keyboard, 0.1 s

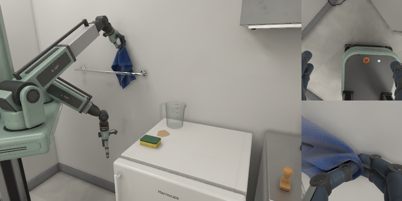R -199 54 1464, 36 61 71, 28 -80 54, 0, tips 0 4 141, 12 18 145, -12 16 145. L -306 714 1211, 0 100 0, 30 0 -95, 126, tips 0 75 145, 12 -74 147, -12 -74 147. Camera 1379, 0 29 96, 100 1 0

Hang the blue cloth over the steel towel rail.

R> a2 f12 s4 k1
